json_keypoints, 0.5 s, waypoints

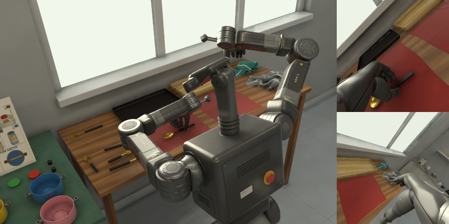R 449 -363 313, 10 -17 -98, 49 -85 20, 96, tips 15 -12 123, 21 106 124, 4 106 125, -13 107 122, -28 104 102. L 523 -134 20, 0 0 -100, -100 7 0, 23, tips 16 -27 125, 21 -66 126, 4 -66 125, -13 -66 121, -27 -68 109. Base. Camera -510 584 937, 71 -44 -55, -56 -83 -6
{"right": {"points": [436.7, -341.9, 430.9, 420.2, -313.4, 301.8, 477.1, -411.8, 324.8], "thumb": [15.0, -12.0, 123.1], "index": [21.1, 105.6, 124.2], "middle": [4.0, 106.3, 125.3], "ring": [-12.5, 106.7, 121.6], "little": [-28.2, 104.4, 102.2]}, "left": {"points": [522.4, -134.0, 140.2, 501.1, -132.6, 20.1, 544.4, -135.6, 20.3], "thumb": [15.6, -27.5, 124.7], "index": [21.3, -66.2, 125.9], "middle": [4.0, -65.5, 125.3], "ring": [-12.6, -65.9, 121.4], "little": [-27.3, -68.3, 109.2]}, "base": [0.0, 0.0, 0.000]}

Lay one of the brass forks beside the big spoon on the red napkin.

{"right": {"points": [436.7, -342.0, 430.9, 420.2, -313.5, 301.7, 477.1, -411.9, 324.8]}, "left": {"points": [531.1, -122.0, 194.1, 507.7, -120.5, 74.0, 555.3, -123.8, 74.1], "thumb": [15.4, -25.4, 124.7], "index": [21.3, -68.4, 125.9], "middle": [4.0, -67.5, 125.3], "ring": [-12.6, -68.0, 121.4], "little": [-27.4, -70.5, 109.2]}, "base": [0.2, 0.1, 0.000]}
